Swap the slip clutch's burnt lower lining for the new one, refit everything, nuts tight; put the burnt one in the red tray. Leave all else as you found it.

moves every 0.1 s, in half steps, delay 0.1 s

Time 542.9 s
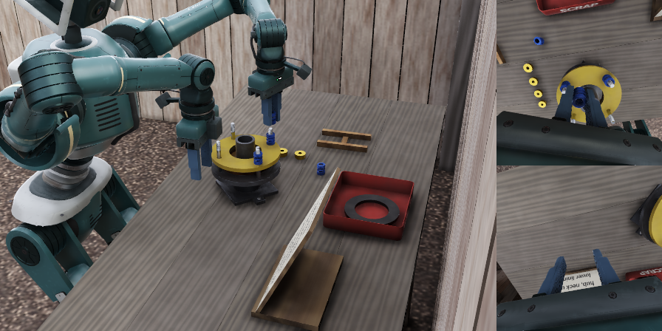C531 R472676538500600500532500595046e421602486 L506679597500600500434500425020e492623671

L394502478e495476485
L396506479e498478477
L405512481e502484472
L434524488e504494476
L466532494
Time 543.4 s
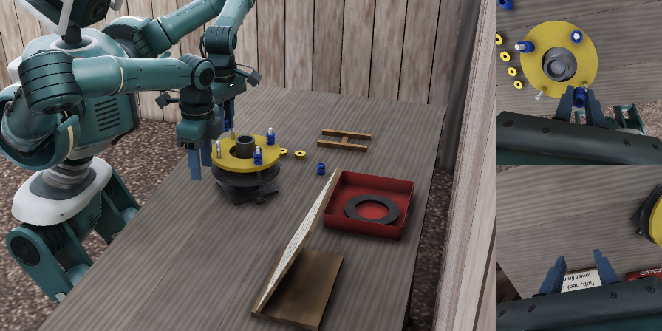C531 R472676538500600500532500595046e421602486 L478682592500600500433500425020e492617665

L488522497
hold
hold
L500500500
L500502500
L500506500
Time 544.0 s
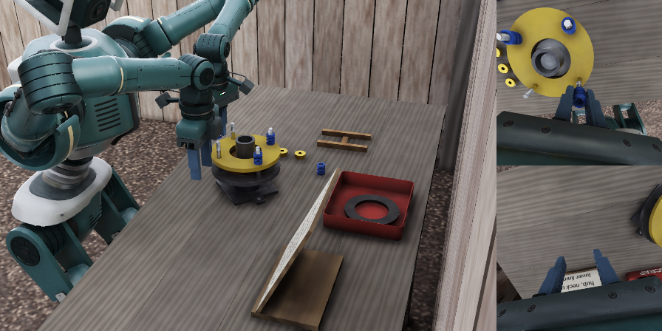C531 R472676538500600500532500595046e421602486 L476685591500600500434500425020e492618664

L500510500
L500512500
L500512500
L500510500
L500510500
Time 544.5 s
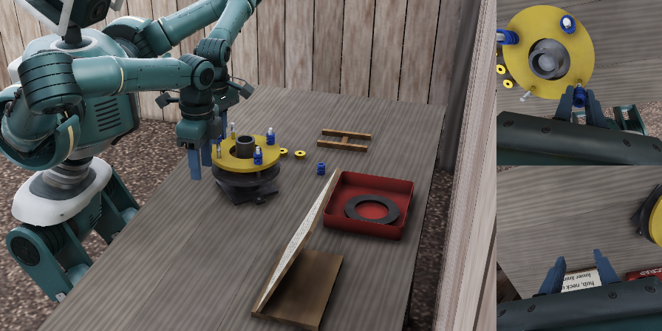C531 R472676538500600500532500595046e421602486 L476687591500600500434500425020e493619664

L500512500
L500512500
L500510500
L500510500
L500512500
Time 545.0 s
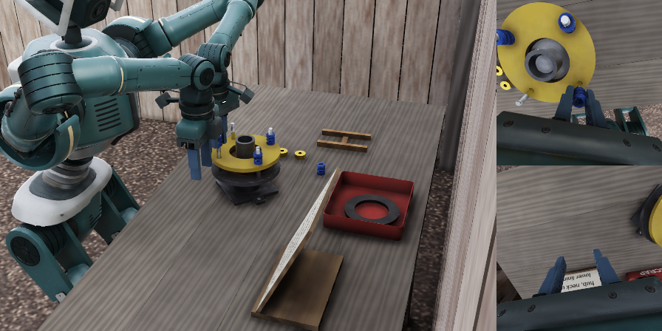C531 R472676538500600500532500595046e421602486 L476690591500600500434500425020e494620663

L500512500
L500512500
L500510500
L500510500
L500512500
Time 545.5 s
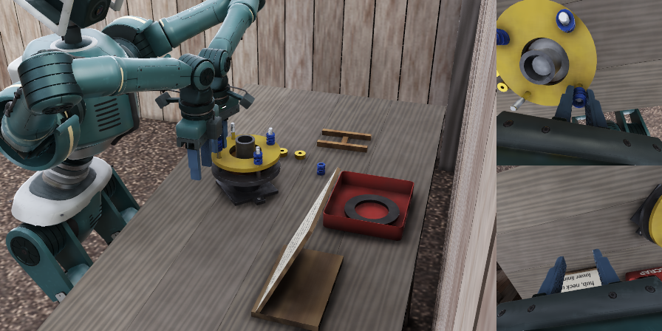C531 R472676538500600500532500595046e421602486 L476693591500600500434500425020e495622663

L500518500
L500500500
hold
hold
hold
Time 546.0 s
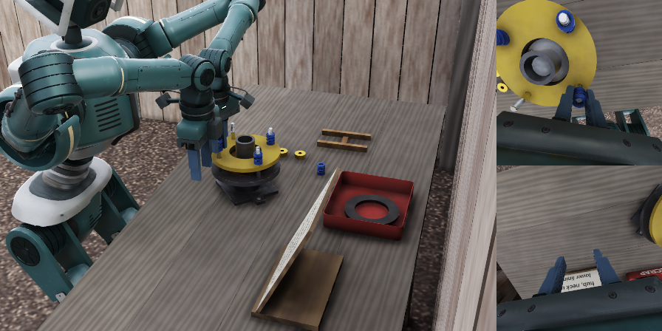C531 R472676538500600500532500595046e421603486 L476693591500600500434500425020e495622663

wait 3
L502500501
L503502499
L503502499
hold
L502500501
L502502501
L500506500
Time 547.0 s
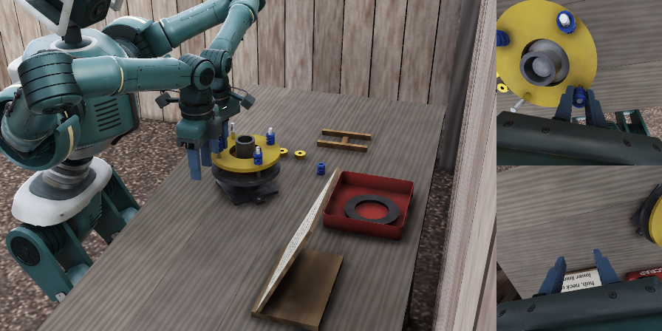C531 R472676538500600500532500595046e421602486 L477693591499600500434500425020e495622663

L498510499
L497512501
L499512502
L500512500
L500510500
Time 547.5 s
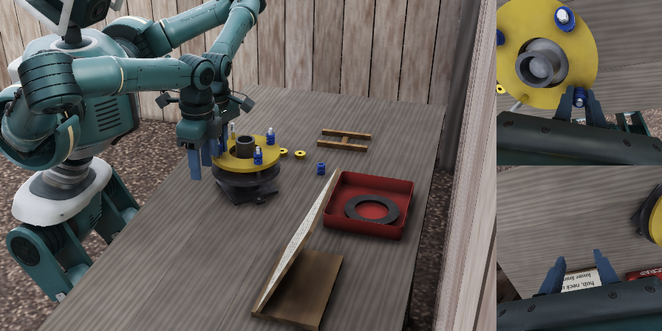C531 R472676538500600500532500595046e421602486 L476696592500600500434500425020e495623663

L500510500
hold
L500502500
hold
hold
L500500500500500500520
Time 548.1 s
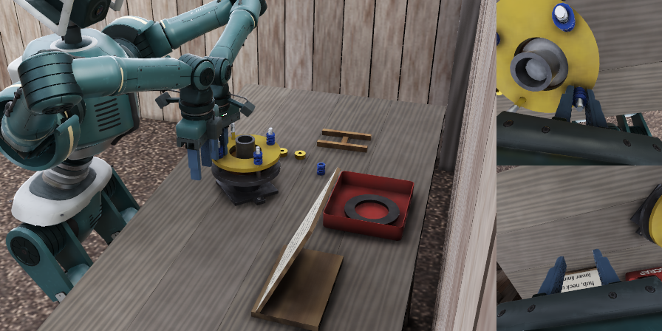C531 R472676538500600500532500595046e421602486 L477698591500600500434500425020e496624662

hold
hold
hold
hold
hold
L500492500
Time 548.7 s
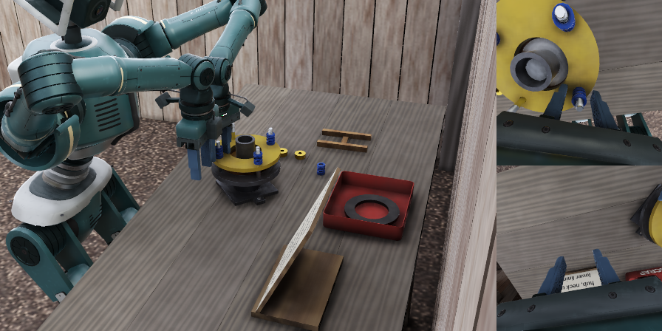C531 R472676538500600500532500595046e421602486 L477698591500600500434500425040e496624662

L500476500
L500456500
L500440500
L520438506
L553446518
